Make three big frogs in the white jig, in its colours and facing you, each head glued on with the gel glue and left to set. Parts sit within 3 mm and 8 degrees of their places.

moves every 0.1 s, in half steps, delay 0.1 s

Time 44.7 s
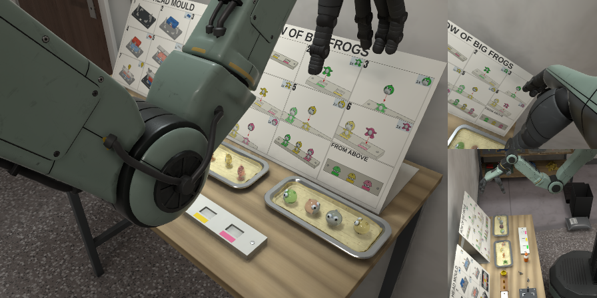C535 R540557397500600500578500563115t519487648i527625649m505626650r484626645e474552324

hold
Rm500498500
Ri497500500m500477498r500488501
Ri495500500m501448482r500451492
Ri493500499m502435455r502430465
Rm502453449r503440438
Rm502479464r504471444
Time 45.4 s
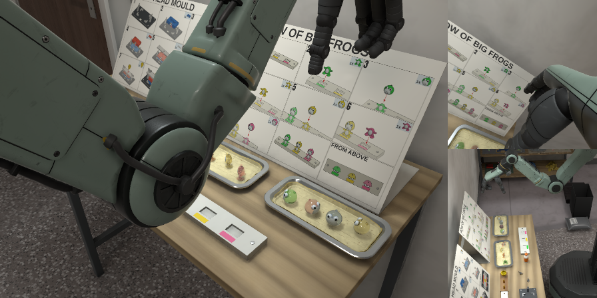C535 R540557397500600500578500563083t519487647i521622650m507557609r485555611e474552324

Rm501495486
Rm500498492r500500491
Ri500501500m500500494r500500498
R492510500t500503501i500497500
R479526498500498500500t500507501i500494500
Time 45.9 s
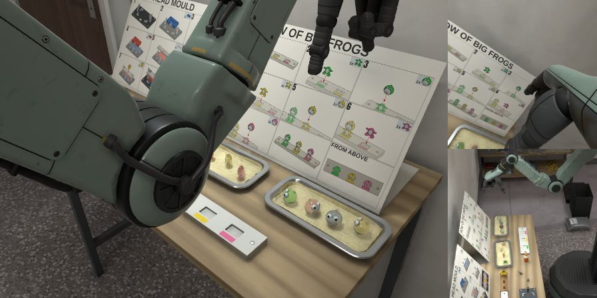C535 R539558397500600500578500563080t520487648i520620650m508552590r487548580e474553324

R464546495500496500500t500510501i500491500
R452562493500494500500t500511500i500490500
R442574493500492500500t500510500i500490500
R437580492500492500500t500510500i500495500
R437582492500492500500t500505500i500496500
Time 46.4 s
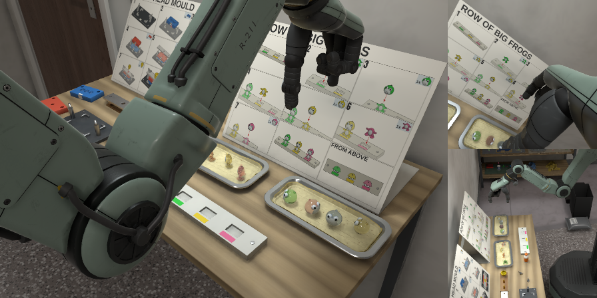C535 R528573396500600500574500567058t520502649i520606650m508553590r487548580e464560316

R437584492500492500500t500505500
R439580492500494500500t500502500i500496500r500500499
R441574491500494502500t500509500i500490500m500500497r500500497
R452560495502494502500t499500500i499500500m500500499r499500500
R467544497502496500500t499500500m500500501r500500501
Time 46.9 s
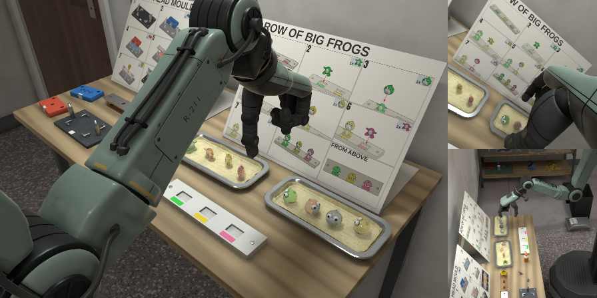C535 R511594394500600500570500572045t520511649i520598650m508553588r487548578e450568303

R481526498500498500500t500497500m500500502
hold
hold
R500500500
hold
R498500502t500502500i501499500
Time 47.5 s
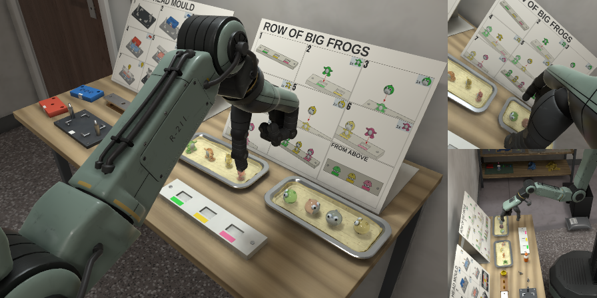C535 R507599394500600500569500573050t520508649i519603650m508553590r487548580e447569299

R496504509500506500500t500506500i501495500
R492508520500512500500t500509500i500492500
R488514533500518500500t500511500i500490500
R482520544500526500500t500511500i500489500
R474528562500538500500t500510500i500489500
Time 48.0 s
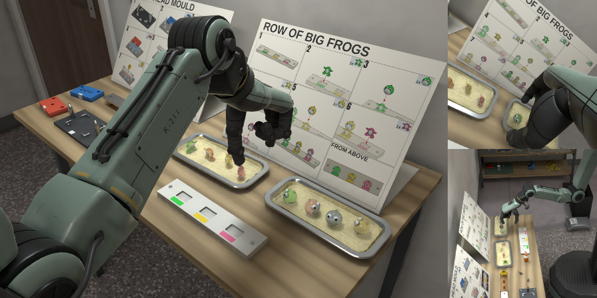C535 R505602399500600500576500565035t520518649i520594650m508553590r487548580e447568302

R469534578500546500500t500509500i500489500
R468536582500546498500t500508500i500495500
R471534577500544498500t500503500i500496500
R472530565502540500500t500499500i500499500
R477528556502534500500t501504499i501493499m500500499r500500499
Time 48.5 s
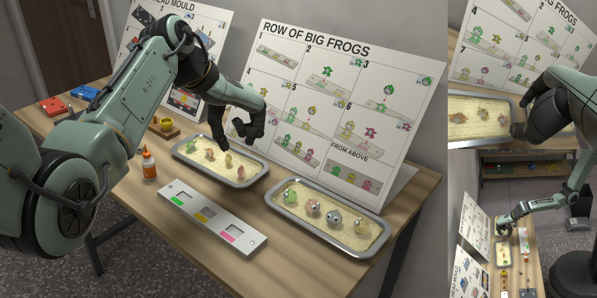C535 R497611419500600499596500528019t519530649i520583650m508553590r487548580e447562322

R481530547500528500500t500501500i500498500m500500499r499500500
R485530538500522500500t500507499i500494499m500500499r500500499
R491530524502514500500t499500500i499502500m500500501r500500501
R496526511502506500500m500500501
R498514502t500498500
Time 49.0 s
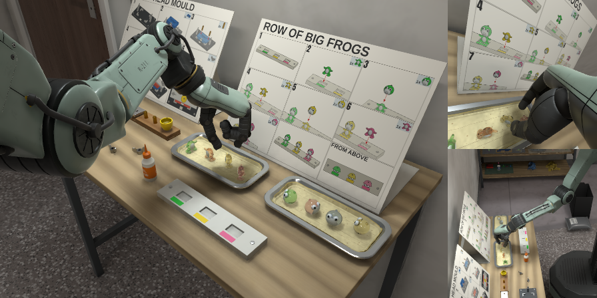C535 R493620430500600500600500507014t519533648i520579650m508552589r487548580e446551339

R500502500
R500500500500500500500
hold
hold
R502510500t500501500i500499500
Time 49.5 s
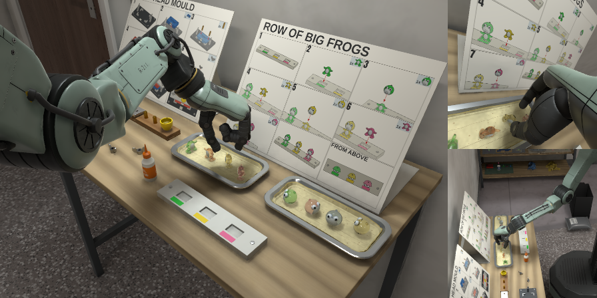C535 R493621430500600500600500507016t519532648i520581650m508553590r487548580e446551340

R504520501r500500499
R502526502t501505499i501495499m500500498r500500497
R500526502t500501500i500499500m500500499r500500499
R500522500t500502500i500498500
R500516500t500498501i500502501m500500501
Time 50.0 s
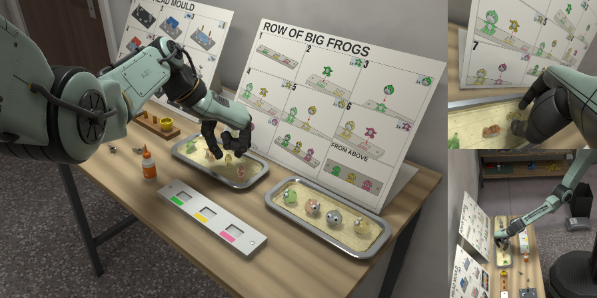C535 R493627430500600500600500507012t520534648i521578650m508553588r487548579e447549342

Rt500500501i500499500r500500501
R500502500t500504499i500495499m500500499r500500499
Rt500501500i499500500m500500501r500500501
Rt500501500i500500501
Rt500502501i500498501m500500501r500500501
Rt500504500i501495500
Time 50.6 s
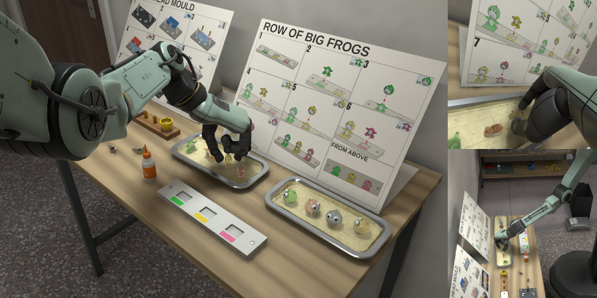C535 R493628430500600500600500507011t520535648i520578650m508552589r487548580e447549343

Rt500505500i501493500
Rt500505500i501494500
Ri501494500
Rt500501500i500497499
Rt500504498i500494498m500500499r500500499
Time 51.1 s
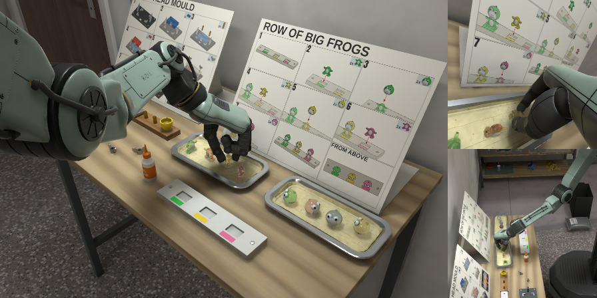C535 R493628430500600500600500507002t520540649i522571651m508552590r487548580e447549342

Rt500508497i501491497m500499496r500500496
Rt501511497i502490497
Rt501510497m500500496r500500496
Rt501510497m500500496r500500497
Rm500500496r500500497
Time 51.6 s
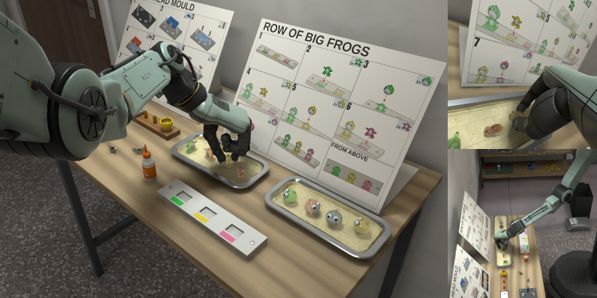C535 R493628430500600500600500507001t519541648i522569650m508552586r487548576e447549342

Ri501490497m500500496r500500497
Rm500500496r500501497
hold
R500488500m500500496r500501497
R500476498
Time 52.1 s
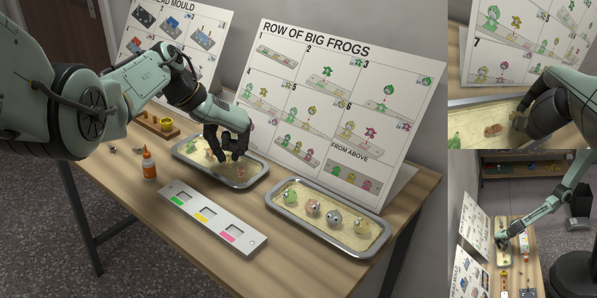C535 R493628430500600500600500507001t519541648i521569650m508552579r487549571e447549342

R499466494500498500500
R498462490500496500500t502510498m500502499r500501498
R496464480500492500500
R492470469500486500500
R489476453498478500500t502510497m500500499r500501499
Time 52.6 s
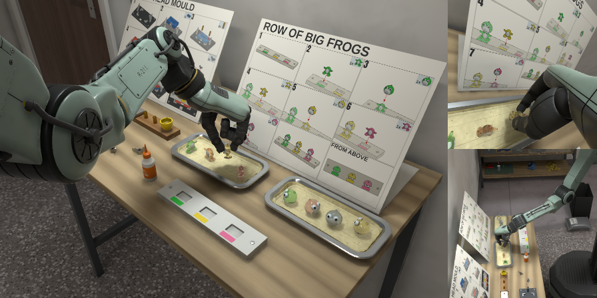C535 R493619428500600500599500510001t519541649i521569650m508554576r487550568e446553336

R484482442498474500500
R482492430500470500500
R480498420500466500500
R478502413500462502500
R475506407500458502500
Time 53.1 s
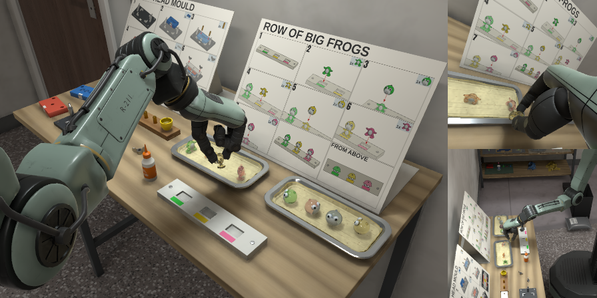C535 R488615411501600500594499535001t520541648i521570651m508554575r487551567e442566313

R476516413500460500500
R480528422500466500500
R485536448498476500500
R493538475498488500500
R499530494
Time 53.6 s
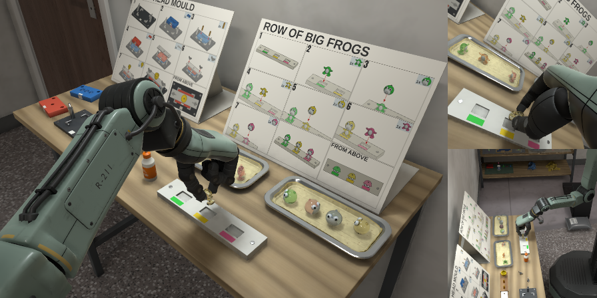C535 R483620390500600500577500564001t520541648i521570651m508554575r487551567e436572286

hold
hold
hold
R500500498
R500502498502498500500
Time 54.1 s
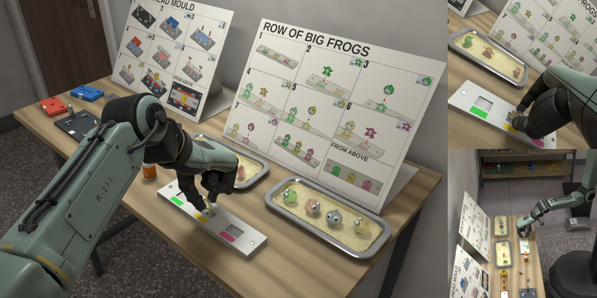C535 R483624389500600500576500565001t520541648i521570651m508554575r487551567e436572285

R500504498504494499500
R500508498504492499500
R500508498502492500500
R500510498
R500512500
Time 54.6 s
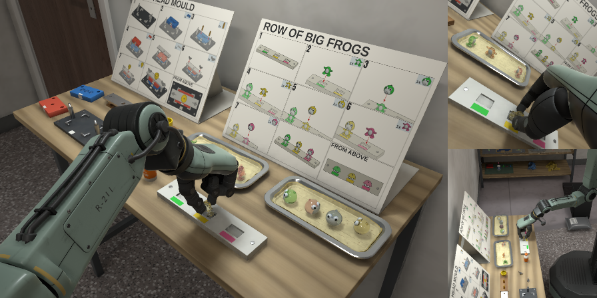C535 R482625389501600502572498569001t520541648i521570651m508554575r487551567e435572282

R500510500
hold
hold
R500498498500500500500
R500492498
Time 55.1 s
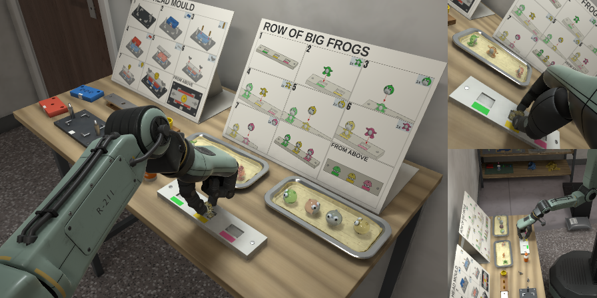C535 R483626389501600502572498569001t520542648i521571651m508554575r487551567e435572282

R500492500
hold
hold
hold
R500502500504500497500
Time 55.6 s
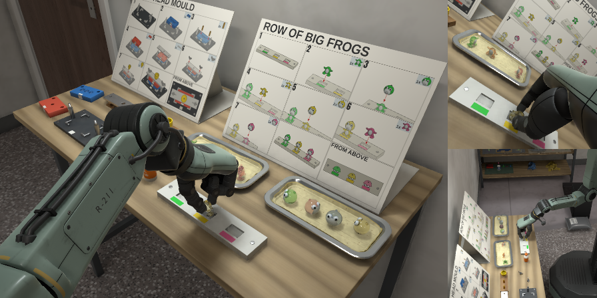C535 R483625389501600502572498569001t520542648i521570651m508554575r487551567e435572282

R498502500505500495500
R498502498507498495500
R498504498507498495500
R500508498
R500510500502500498500
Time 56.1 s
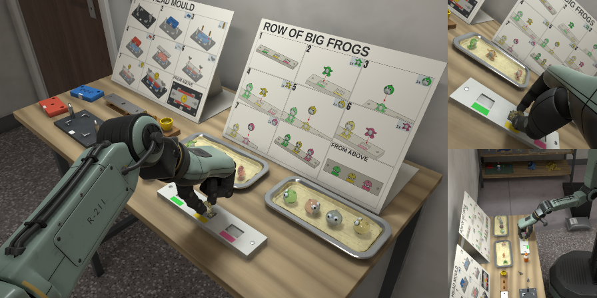C535 R482626389505600507571492570001t520542648i521570651m508554575r487551567e434572279

R500508500
R500504500502500500500t501508498i502488496
hold
hold
Rt501507498i501492497
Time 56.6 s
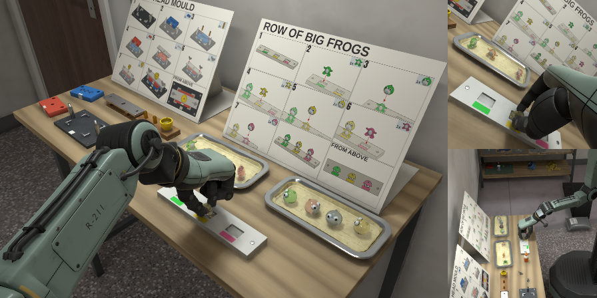C535 R482627389506599508571490570001t520541648i522570650m508554575r487551567e434572278

Rt500502499i500497499
Rt500500499i500501500
Rt500499500
Ri500501500
Rt500499500i500501500
Rt500497500i499503500
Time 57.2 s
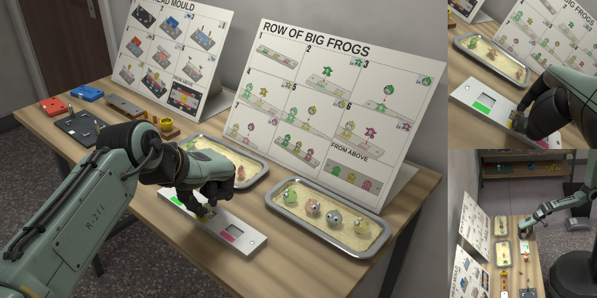C535 R482627389505600508571490570004t519539648i521572651m508554575r487551567e434572278

Rt500493500i499508499m500499503r500499504
Rt500490500i499510499m500499505r500497507
Rt500493501m500497507r500497508
Rt500497500i499503500m500500508r500499507
Rr500500506
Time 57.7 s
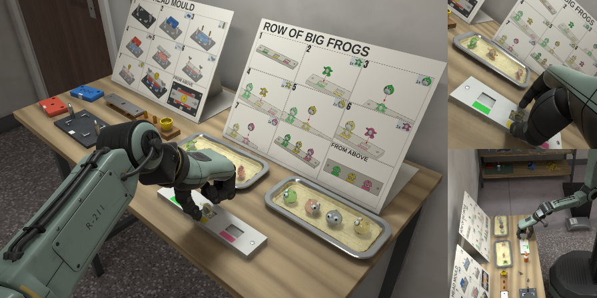C535 R482627389506600508571490570017t519530649i520582650m508551582r487548574e434572278

Rt500501500m500500504
Rm500500503
hold
Rm499501502
Rm499501502
R500498500
R500490500
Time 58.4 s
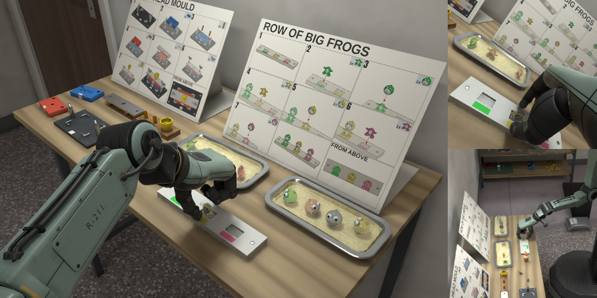C535 R482627389506599508571490570017t519531649i520582650m508552589r487548579e434572278

R500480500m500500501
R503468504498502500500
R506460511498508500500t500502500i500499500
R518458531496520503500t500501500
R531464553496534503500t501505499i501496499m500500499r500500499
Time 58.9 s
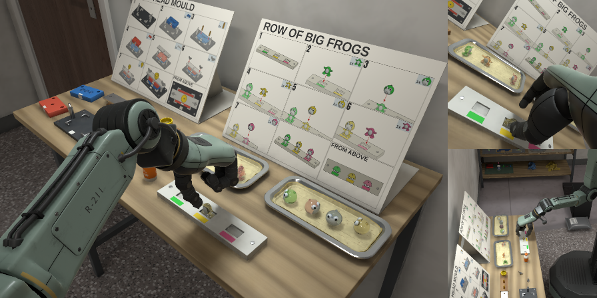C535 R484620391506600507574491566016t519532649i520582650m508552589r487548579e435572280

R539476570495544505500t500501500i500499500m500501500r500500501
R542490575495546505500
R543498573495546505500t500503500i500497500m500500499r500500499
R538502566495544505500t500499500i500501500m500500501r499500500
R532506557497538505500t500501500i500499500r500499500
